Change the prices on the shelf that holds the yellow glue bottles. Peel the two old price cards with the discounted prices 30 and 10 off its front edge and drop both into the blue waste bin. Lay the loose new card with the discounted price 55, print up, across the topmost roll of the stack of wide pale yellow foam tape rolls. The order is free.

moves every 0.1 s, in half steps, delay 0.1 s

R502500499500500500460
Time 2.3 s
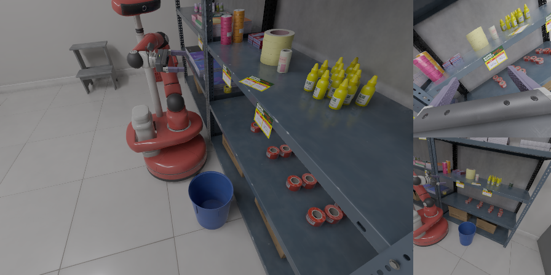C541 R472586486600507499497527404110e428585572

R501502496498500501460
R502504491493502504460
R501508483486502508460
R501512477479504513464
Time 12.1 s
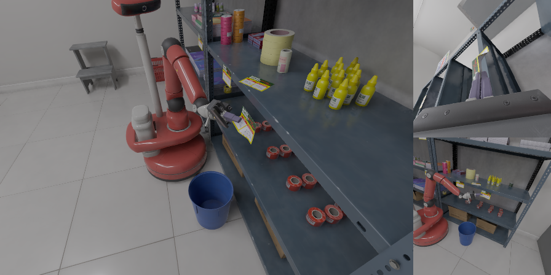C541 R525604387559478422548587512000e456576502

hold
R498498501500500500500
hold
R496500499
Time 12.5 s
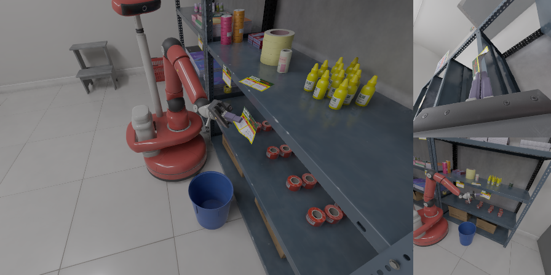C541 R526604388559478422548587513000e456576502

R493510498505502503500
R489526497512504505500
R484552496519506509500
R478576496524508511500
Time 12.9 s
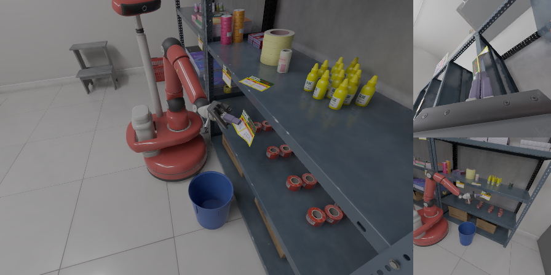C541 R524608387558484420547587517000e456576502

R475594499528508517500
R472604504532508522500e493500496
R471610509532506524500
R468610512530506524500
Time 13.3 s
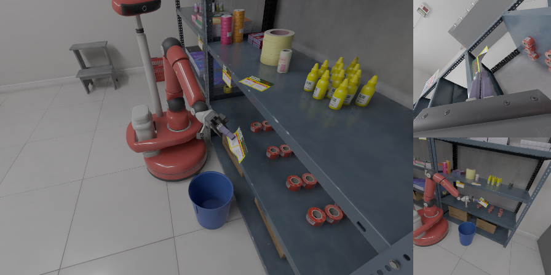C541 R519629387554509416536587533000e455576502

R472612517529504527500
R474614518529502527500
R474614518529502527500
R472614519529502527500
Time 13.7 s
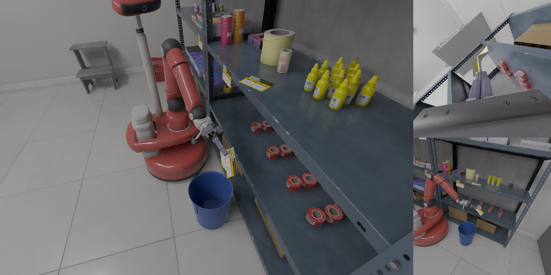C541 R513653390547536420521584551000e457577498

R475616522532500528500
R475618522532500528500
R477618522531500526500
R479618519530502524500
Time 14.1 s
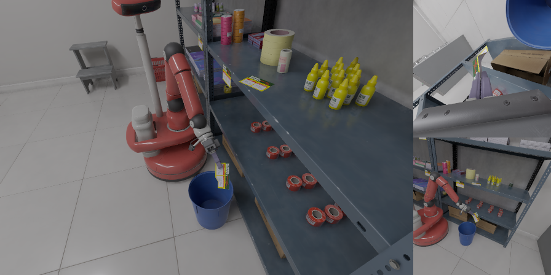C541 R507678395537562431506573568000e461581490

R482618518530502524500
R484620517530502524500
R486618515532502522500
R489618512532504522500
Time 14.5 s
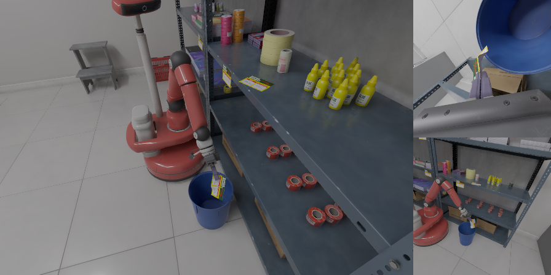C541 R504704398524581447495556583000e469589478

R492618509531504518500
R496616507527504515500
R496612501522506512500
R499610498515504508500
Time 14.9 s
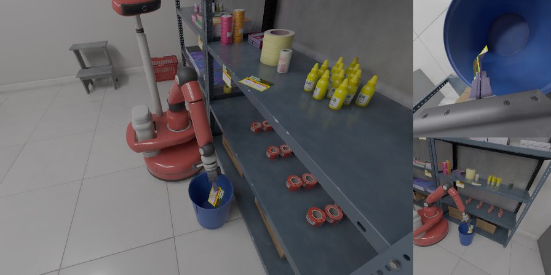C541 R502729400512593465492536593000e476604463

R501606496
R500600494502500501500
R503588495500500500500
R501576496
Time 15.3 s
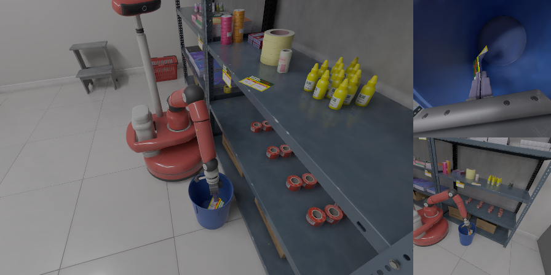C541 R502751399509595470492530595000e483620454

R501564496
R501552498
R501534498
R500520500
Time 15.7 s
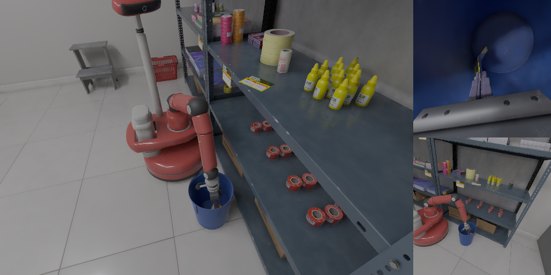C541 R503764398509595470493531595000e485630450

R499508498
R500502500
hold
hold
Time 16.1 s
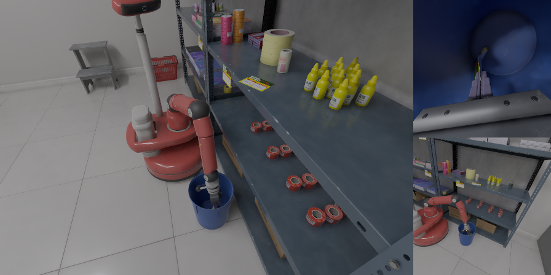C541 R503766398509595470493531595000e486631450

hold
hold
hold
R502498499
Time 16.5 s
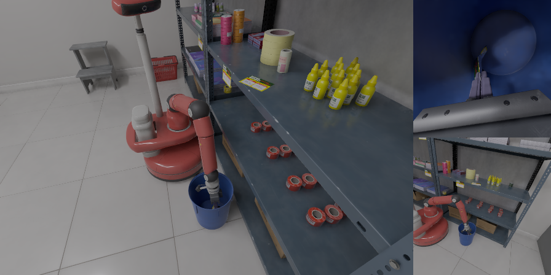C541 R503766398509595470493531595000e486631450

hold
hold
R501498502500500500536
hold
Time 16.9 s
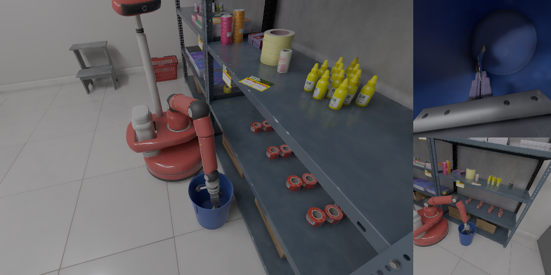C541 R503766398509595470493531595000e486631450

hold
hold
R498500501
R498506501
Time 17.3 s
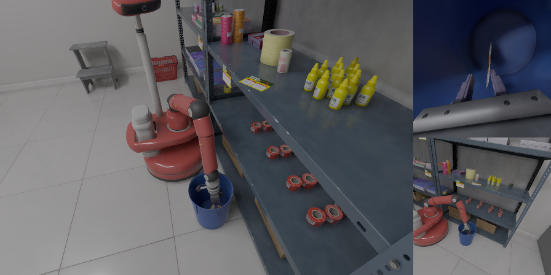C541 R503766398509595470493531595036e486631450

R500514500
R500522500
R500528500
R500514500
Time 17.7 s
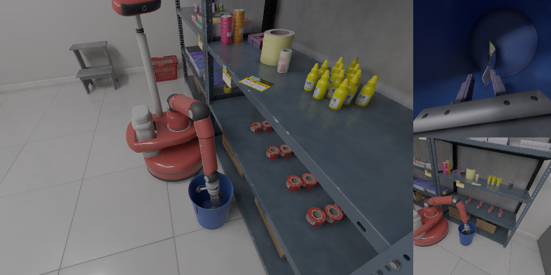C541 R503770398509595470493531595036e487635449

R501484498
R500446500
R500416500
R500408500
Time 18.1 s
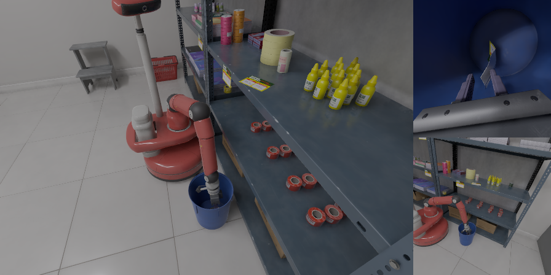C541 R503764398509595470493531595036e485627451

R500422500
R500450500
R500478500
hold
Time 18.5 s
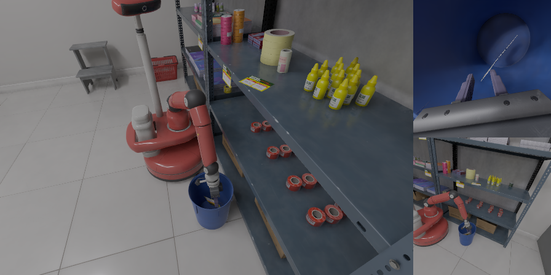C541 R503750398509595470493531595036e482618455

hold
hold
hold
hold
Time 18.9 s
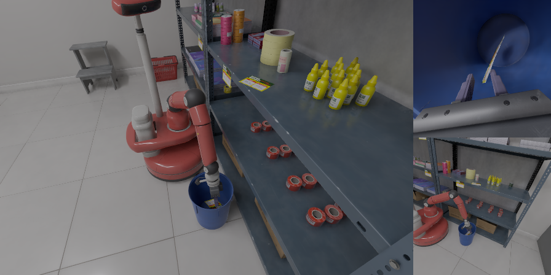C541 R503750398509595470493531595036e482618455

hold
hold
hold
hold
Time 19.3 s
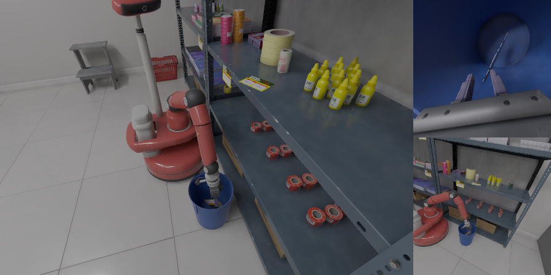C541 R503751398509595470493531595036e482618455

hold
hold
hold
hold
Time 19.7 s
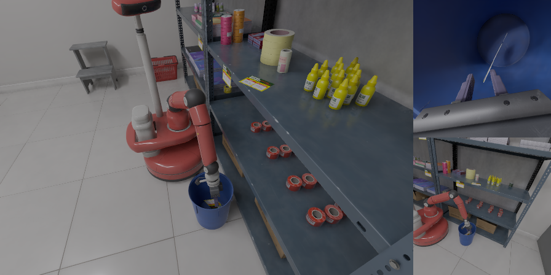C541 R503751398509595470493531595036e482618455

hold
hold
hold
hold
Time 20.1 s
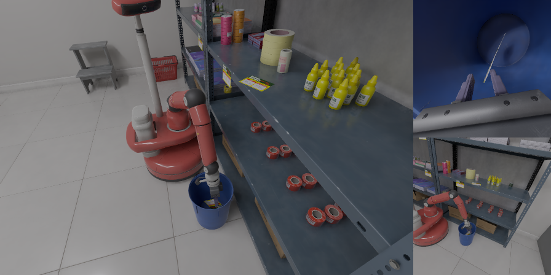C541 R503751398509595470493531595036e482618455

hold
hold
hold
hold
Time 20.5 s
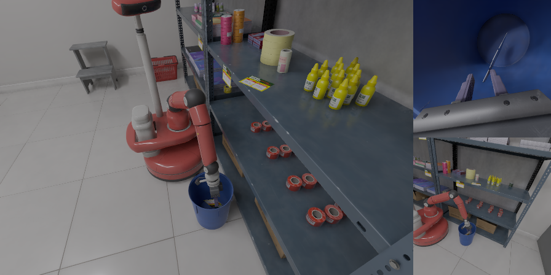C541 R503751398509595470493531595036e482618455

hold
hold
R500522500
R500544500
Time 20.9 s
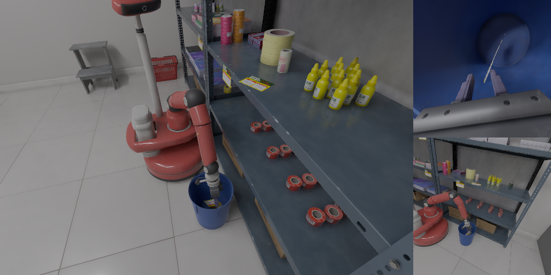C541 R503751397509595470493531595036e482620454

R499560502
R501560502
R500550500
R500538500
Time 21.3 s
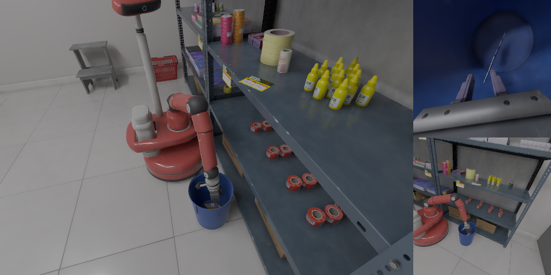C541 R503763398509595470492531595036e485629450

R500530500
R499532502
R500524500
R500518500
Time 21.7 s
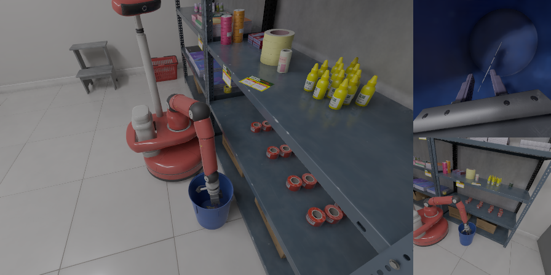C541 R503770398509595470493531595036e487635449

R500508500
hold
hold
hold
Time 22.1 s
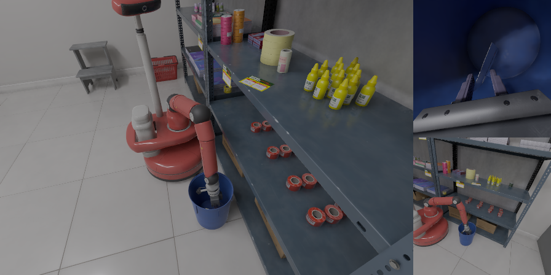C541 R503772398509595470493531595036e487636448

hold
R500496500
R500484500
R500468500
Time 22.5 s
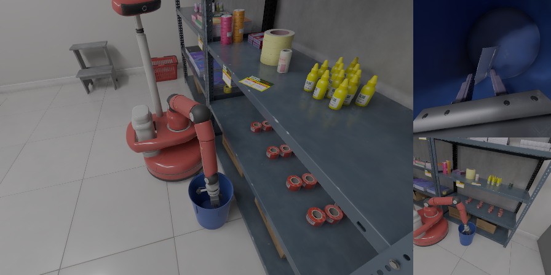C541 R503772398509595470493531595036e487635449

R500440500
R500414500
R499396502
R499394502502500499500
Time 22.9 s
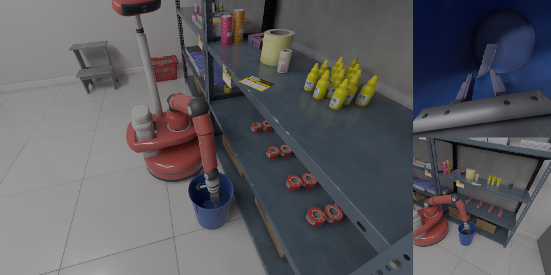C541 R503758398509595469493531595036e483622453

R502402508509498495500e446430521
R502418514514496492500e425444506
R504438526523492485500e403464490
R504450532528490481500e392482481
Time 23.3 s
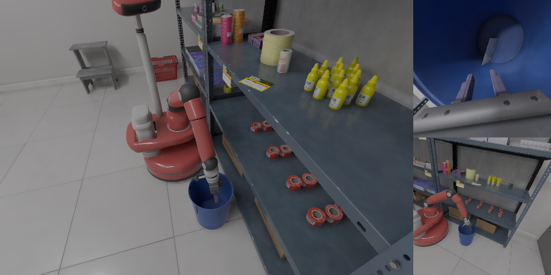C541 R503739400513596477492525597036e468609456

R506456534532490480500e391496479
R507454536533490479500e402504480
R507456538533490479500e413512481
R509454537533488477500e424516483
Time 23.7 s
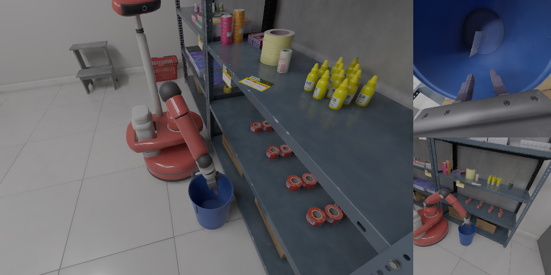C541 R504729407528596500487504599036e448608452

R510454539533488477500
R512452538533490477500
R512450540533490477500
R512450540533488477500
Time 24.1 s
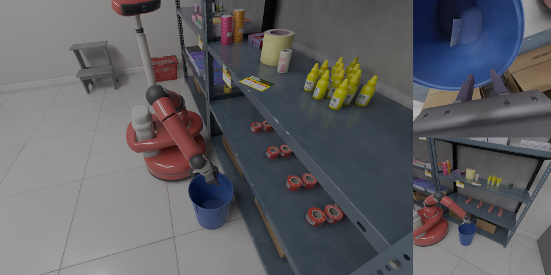C541 R507719415542587524478484596036e436612450

R512448540533488479500
R514446540532488480500
R515444542532488480500
R515442542533488477500
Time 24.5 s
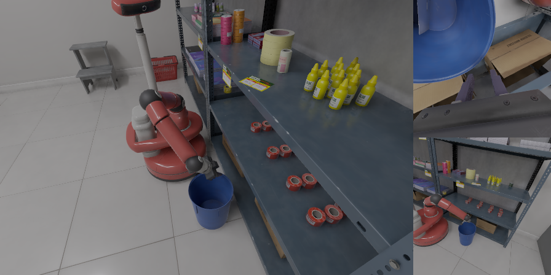C541 R509708424551572547466467588036e430616448

R517440543533488477500
R517438541532488480500
R517438541532486480500
R519436542531486478500
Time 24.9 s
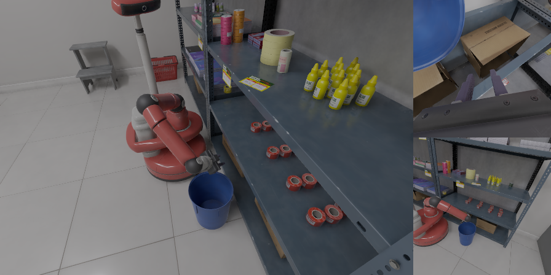C541 R513695432555550566452454575036e428620446

R519434542531486478500
R519432542531486478500
R517430541531486478500
R517428541531486478500
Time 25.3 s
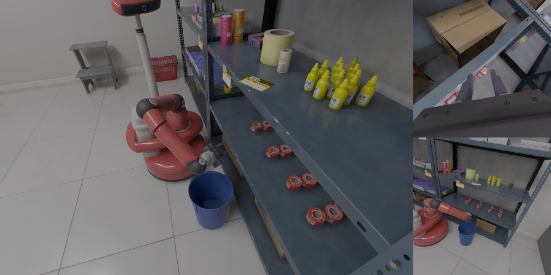C541 R516681441554525581437448558036e427625444

R516428539531486478500
R518428538529484479500
R517428537528484477500e508532485
R515426535528484477500
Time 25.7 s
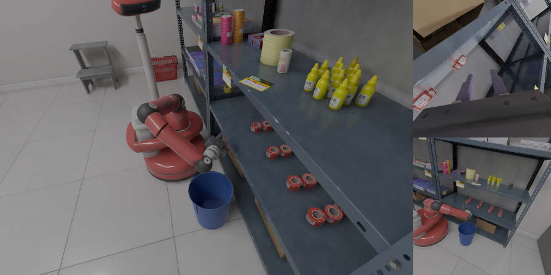C541 R520665449546498589424448539036e428630441

R512428532529484479500
R512426532528482477500
R509428531528482477500
R509428529528482477500
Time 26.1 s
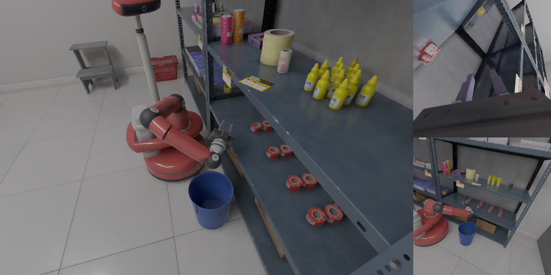C541 R522650455532473591412457519036e431635439

R506430527527484477500
R503432524527482477500
R501432523526482475500
R500432521526482475500e525542486
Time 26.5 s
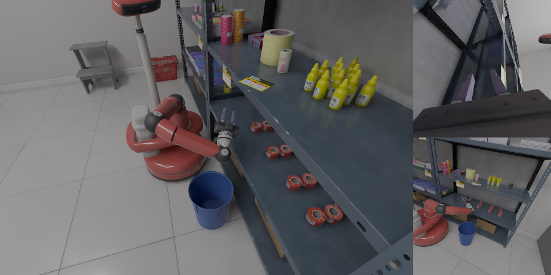C541 R523635461514451586404470499036e437639437

R498434520526482475500e524554484
R496436516527482477500e528550487
R496434514523482478500e528550489
R495434512519486482500e531538493
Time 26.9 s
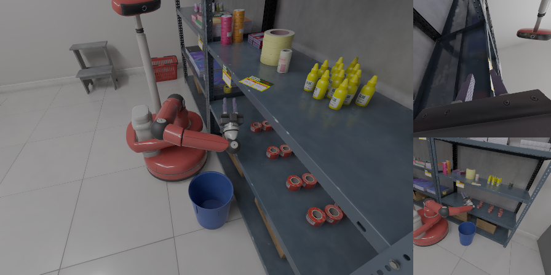C541 R523621464493436576402489482036e442650434

R497436509515490487500e520512498
R496438507508494493500
R497446505503498497500
R499458502
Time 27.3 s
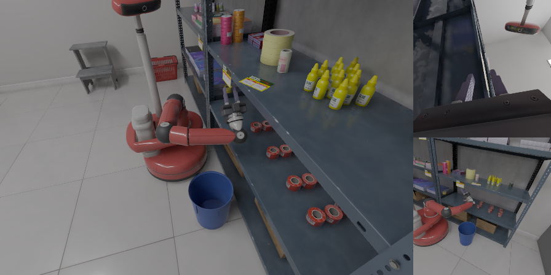C541 R522608466483430569403500475036e445649434

R501472502
R501482502500500500500
R501490502
hold
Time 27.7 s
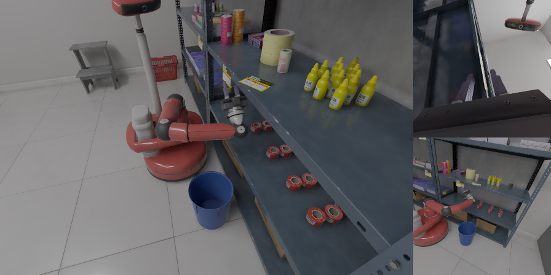C541 R522603466482430569403500475036e446647435

hold
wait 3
R499502502
hold
hold
